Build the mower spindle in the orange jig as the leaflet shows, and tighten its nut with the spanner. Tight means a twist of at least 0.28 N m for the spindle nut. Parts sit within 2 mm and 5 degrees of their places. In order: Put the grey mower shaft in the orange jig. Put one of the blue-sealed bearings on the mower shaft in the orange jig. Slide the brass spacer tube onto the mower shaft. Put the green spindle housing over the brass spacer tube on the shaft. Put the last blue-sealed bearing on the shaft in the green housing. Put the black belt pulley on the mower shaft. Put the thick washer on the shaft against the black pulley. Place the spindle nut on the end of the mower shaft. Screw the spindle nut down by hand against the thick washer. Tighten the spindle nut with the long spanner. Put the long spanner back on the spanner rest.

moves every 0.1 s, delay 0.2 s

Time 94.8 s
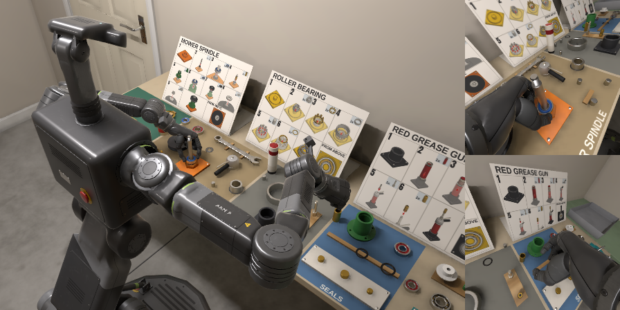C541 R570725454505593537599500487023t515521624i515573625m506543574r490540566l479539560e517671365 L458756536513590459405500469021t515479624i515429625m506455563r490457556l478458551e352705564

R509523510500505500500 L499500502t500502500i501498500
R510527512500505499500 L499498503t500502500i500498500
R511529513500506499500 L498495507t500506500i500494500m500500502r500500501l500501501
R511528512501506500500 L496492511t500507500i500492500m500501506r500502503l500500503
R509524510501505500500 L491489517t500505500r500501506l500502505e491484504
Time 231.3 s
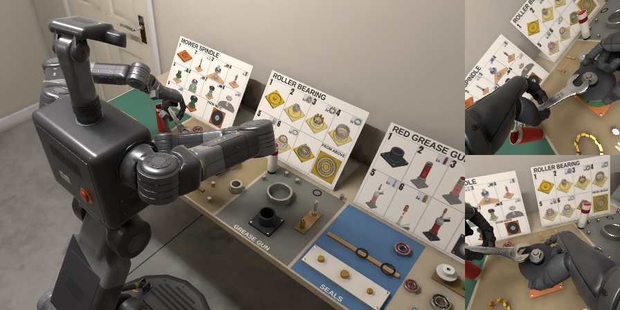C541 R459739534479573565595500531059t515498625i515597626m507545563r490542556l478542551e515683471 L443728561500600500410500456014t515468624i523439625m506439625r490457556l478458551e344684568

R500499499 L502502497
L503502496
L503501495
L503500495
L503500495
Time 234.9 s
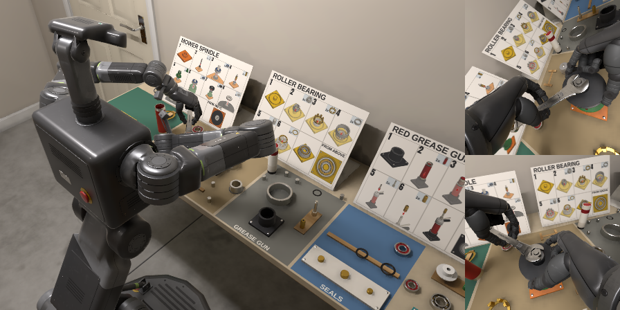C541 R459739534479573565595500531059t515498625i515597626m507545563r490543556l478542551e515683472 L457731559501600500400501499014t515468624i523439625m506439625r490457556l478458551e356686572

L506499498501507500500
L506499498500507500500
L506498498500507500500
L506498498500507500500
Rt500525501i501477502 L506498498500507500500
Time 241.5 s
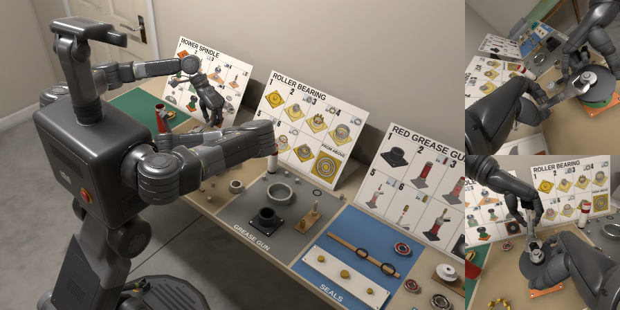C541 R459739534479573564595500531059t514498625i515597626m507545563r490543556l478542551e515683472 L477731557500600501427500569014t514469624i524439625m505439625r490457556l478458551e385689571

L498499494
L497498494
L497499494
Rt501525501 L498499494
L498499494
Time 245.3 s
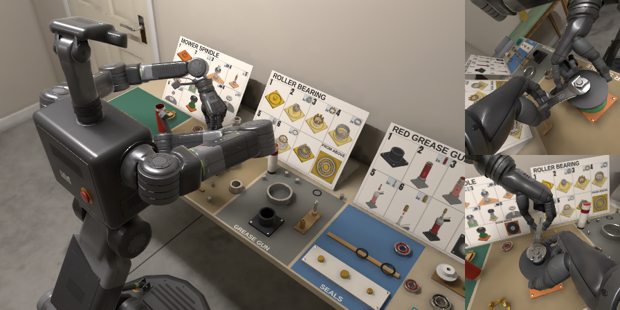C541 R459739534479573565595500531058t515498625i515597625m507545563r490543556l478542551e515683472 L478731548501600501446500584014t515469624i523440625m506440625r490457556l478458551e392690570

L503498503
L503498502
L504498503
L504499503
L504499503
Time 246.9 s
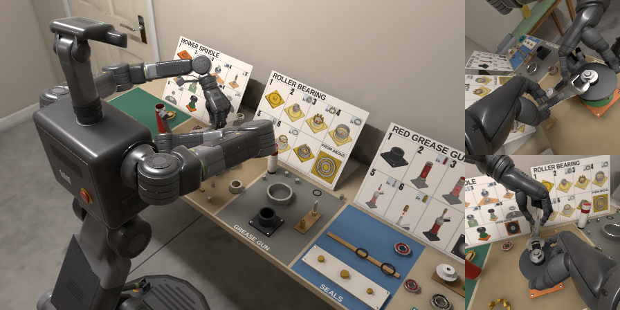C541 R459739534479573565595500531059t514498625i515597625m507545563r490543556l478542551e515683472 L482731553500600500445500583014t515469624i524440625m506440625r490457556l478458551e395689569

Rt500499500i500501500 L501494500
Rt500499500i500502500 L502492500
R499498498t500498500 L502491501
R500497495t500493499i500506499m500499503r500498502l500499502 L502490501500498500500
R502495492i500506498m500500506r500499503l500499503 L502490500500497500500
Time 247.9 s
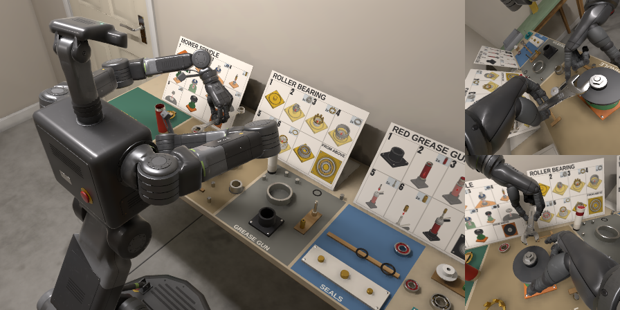C541 R464734528480574564595500530072t514488623i515607623m507544571r490541562l478540556e519678468 L485726555500600500435500576014t515469624i524440625m506440625r490457556l478458551e395686570

R541484489496496498500 L506506499500482500500
R547486489495494497500r500500502l500500502e527477444 L507507498500481500500
R550488488495492497500r500500502e523479437 L507507499500481500500
R551490483494491496500l501500501e518478434 L507508499500481500500
R548490478493491496500l501499501 L506508499500481499500
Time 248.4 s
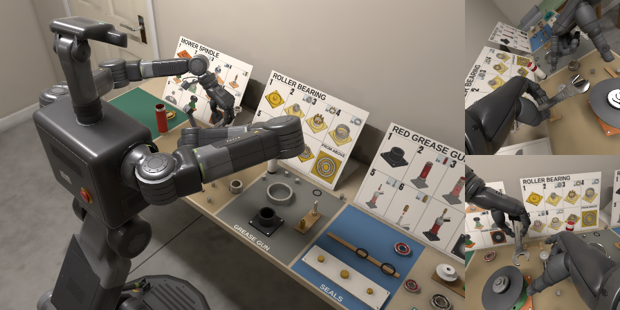C541 R486727523477579557592499539072t514488623i515606624m507543574r490540565l478540559e532663442 L488729555500600500414499550014t515469624i524440625m506440625r490457556l478458551e392687570

R545490472493490496500 L506508500500481499500
R542491466493490496500e501496427 L506509500500481500500
R537490462493490496500e496512425 L506508499501481500500
R533491458493490496500e490514428 L506508499501480500500
R526491457494490496500e485509435 L507508500500481500500
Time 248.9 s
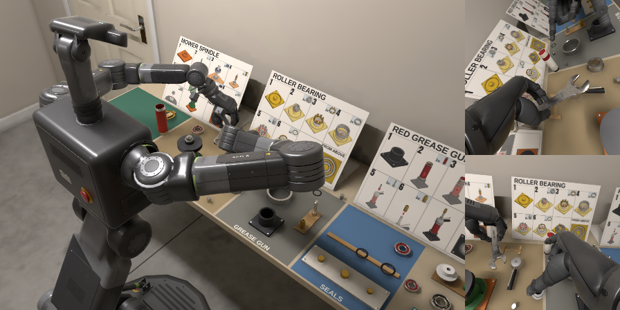C541 R508723509474586544585498553072t514488623i515606624m507543574r490540566l479539560e535656413 L491734555500600500402500521014t515469624i524440625m506440625r490457556l478458551e391687570

R519492459495491496500e482513443 L506509500500481499500
R513494463495493497500e481517452 L505511501500480500500
R508496470496494497500e482512465 L505510501500481500500
R505495478497495498500e487510475 L506510501500481500500
R502496485498497499500e490507483 L506509501500481499500
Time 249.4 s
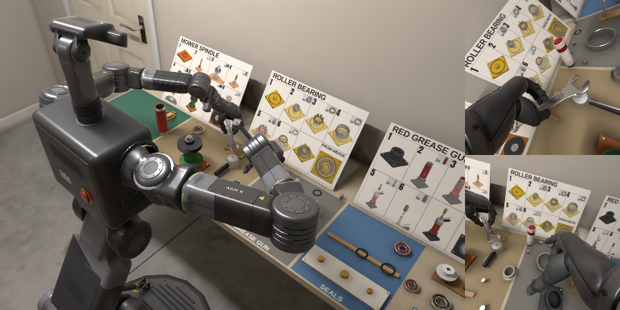C541 R520720486474592531575499566072t514488623i515606624m507543574r490540566l479539560e525665377 L496741555499600500402499482014t515469624i524440625m506440625r490457556l478458551e395691569

R500499491498499499500 L506510500500481500500
R499499496 L506512501500480500500
L506514500500480500500
L505515500501481500500
L505516500501483500500
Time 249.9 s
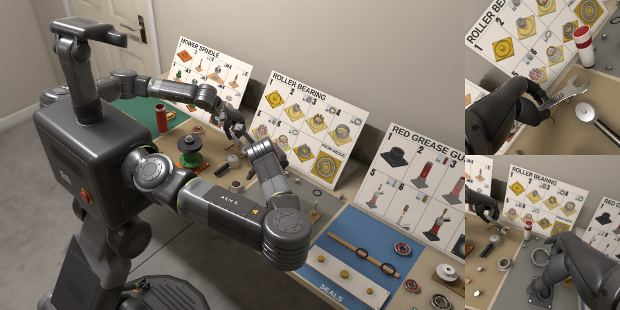C541 R521719481474593528573500568072t515488623i515606624m507543574r490540566l479539560e523667372 L500747555499600500414499449014t515469624i524440625m506440625r490457556l478458551e402696564

L504517500500484500500
L503516500500487500500
L502515500500490500500
L501513500501493500500e508505494
L500509500501496500500e506502496
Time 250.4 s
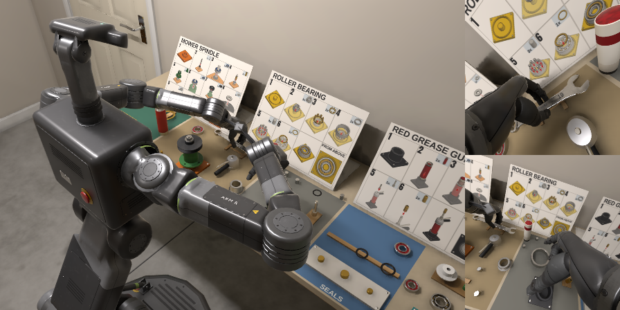C541 R521719481474593528573500568072t515488623i515606624m507543574r490540566l479539560e523667372 L502757556499600500431499428014t515469624i524440625m506440625r490457556l478458551e408702559

L500504500
L499501500
L499500500
hold
hold
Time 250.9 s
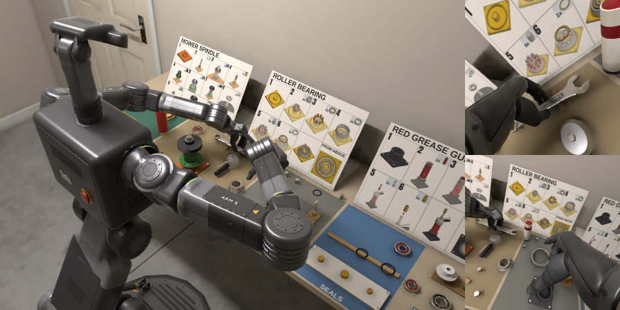C541 R521719481474593528573500568072t515488623i515606624m507543574r490540566l479539560e523667372 L503760556499600501433500425014t515469624i524440625m506440625r490457556l478458551e410703558

Lt502475491i498510497m500510495
hold
hold
L498498500
L497498501
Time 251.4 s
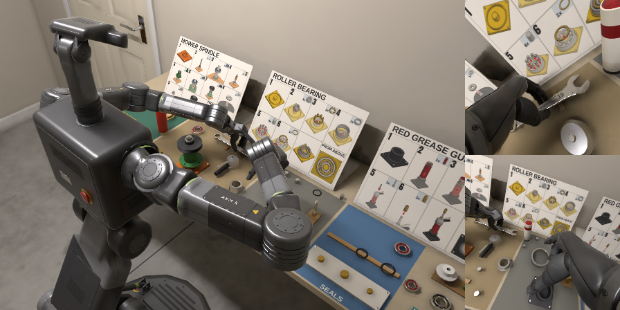C541 R521719481474593528573500568072t515488623i515606624m507543574r490540566l479539560e523667372 L503760556499600501433500426014t515468624i523439625m506439625r490457556l478458551e410703558

hold
hold
hold
R499499499 L499501500
L499503500
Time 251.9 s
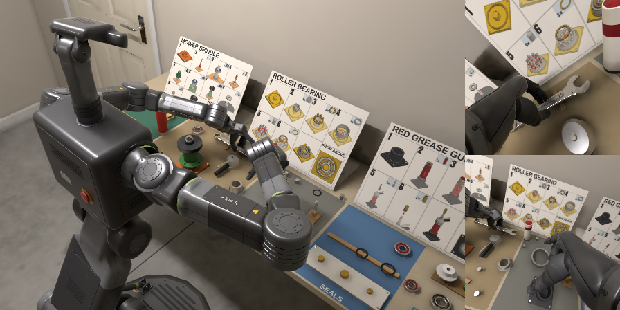C541 R521719481474593528573500568072t515488623i515606624m507543574r490540566l479539560e523667372 L502760556499600501433500426014t515468624i523439625m506439625r490457556l478458551e409703558

L499505500
L499505499
L498504499
L498502500
hold
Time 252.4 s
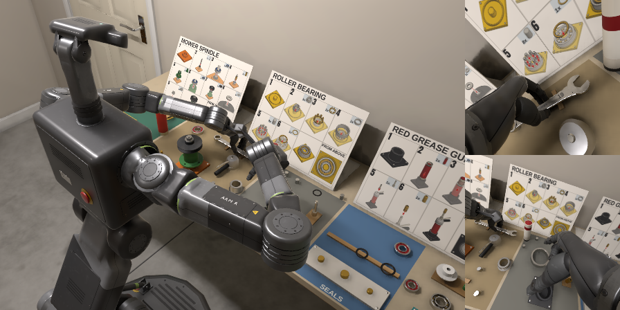C541 R521719481474593528573500568072t515488623i515606624m507543574r490540566l479539560e522667372 L502763556499600501433500426014t515468624i523439625m506439625r490457556l478458551e409704557

hold
L499500500t502482494i499508497m500508496
Lt500494498i500503499m500503499
Lt500501500i500499500m500499500
Lt500501500i500499500
Lt500502500i500498500m500498500
Lt500502500i500497500m500498500
Lt500505500i500494500m500494500r500501501l500501501
Lt500506500i500494500m500494500r500501502
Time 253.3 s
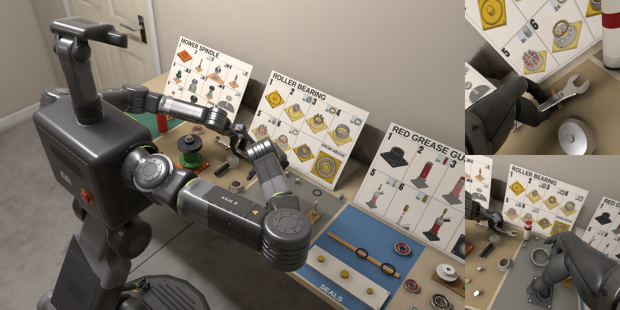C541 R521719481474593528573500568072t515488623i515606624m507543574r490540566l479539560e523667372 L502763556499600501433500426019t515471625i523437625m507437625r490457556l478458551e409704557

Lt500504500r500501505l501502505
Lr500501504l500501504
Lr500501506l500500504
Lr500501505l500501504
L499498500r500501505l501501504
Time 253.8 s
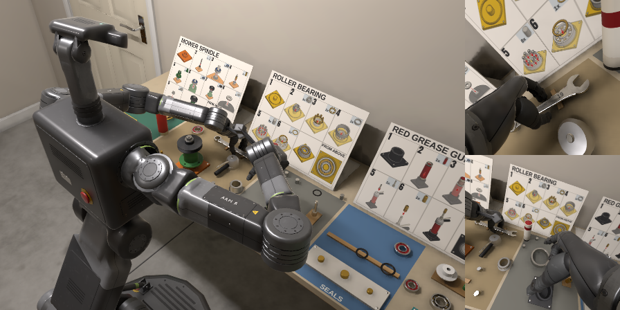C541 R521719481474593528573500568072t515488623i515606624m507543574r490540566l479539560e522667372 L502763556499600501433500426031t515476624i523430625m507431625r490459560l478460555e409704557

L499497500r500500502
L498495500r500500501
L496491501
L494485502r500500501
L490478504
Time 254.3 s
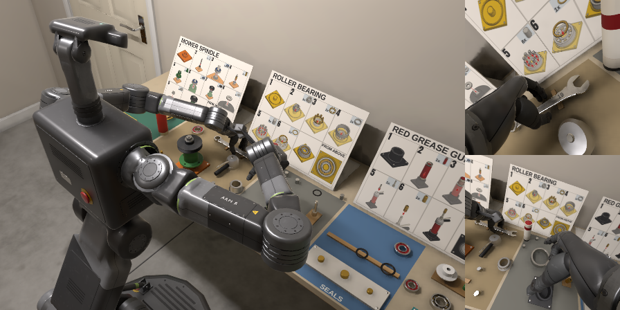C541 R521719481474593528573500568072t515488623i515606624m507543574r490540566l479539560e522667372 L502762556499600501433500426031t515477625i523430625m507431625r490460565l479461559e409704558

L486472506
L480466509e483483516
L475462511e478480518
L470460513e473479518
L467458514
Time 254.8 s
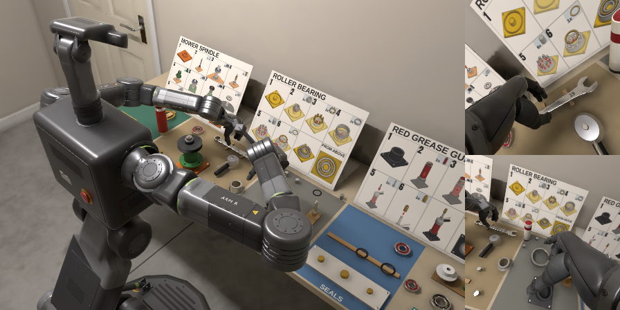C541 R521719481474593528573500568072t515488623i515606624m507543574r490540566l479539560e522668372 L497751558499600501433500426031t515477625i523430625m507430625r490460566l479461559e404699563

L466459514499499500500
L466459514
L467461514
L470464513
L475469511
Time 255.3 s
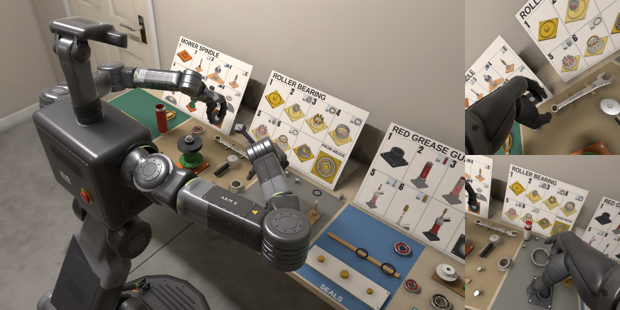C541 R521719481474593528573500568072t515488623i515606624m507543574r490540566l479539560e522668372 L479727566500600500434500425031t515477625i523430625m507430625r490460566l479461559e385687572

L479476509e482485504
L485482507
L489487504
L494493502
L497496502
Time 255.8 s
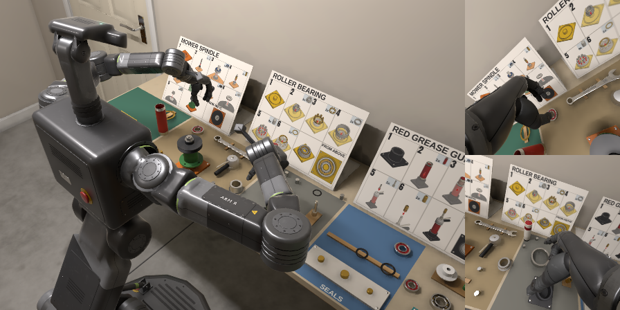C541 R521719481474593528573500568072t515488623i515606624m507543574r490540566l479539560e522667372 L468715571500600500434500425031t515477625i523430625m507430625r490460566l479461559e377681574

hold
hold
L498500500
hold
hold
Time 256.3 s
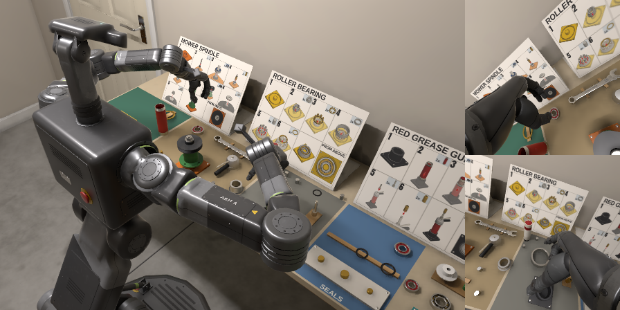C541 R521719481474593528573500568072t515488623i515606624m507543574r490540566l479539560e522667372 L467713572499600500434500425031t515477625i523430625m507430625r490460566l479461559e375680574

hold
hold
hold
hold
hold
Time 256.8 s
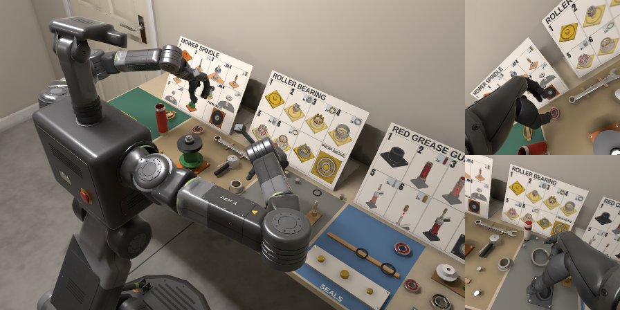C541 R521719481474593528573500568072t515488623i515606624m507543574r490540566l479539560e522667372 L467713571499600500434500425031t515477625i523430625m507430625r490460566l479461559e375680574

hold
hold
hold
hold
hold
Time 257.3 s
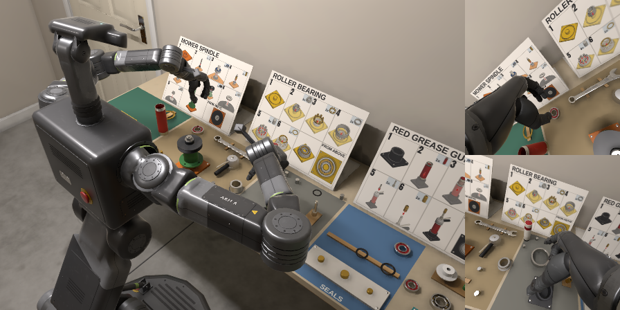C541 R521719481474593528573500568072t515488623i515606624m507543574r490540566l479539560e522667372 L467713571499600500434500425031t515477625i523430625m507430625r490460566l479461559e375680574

done
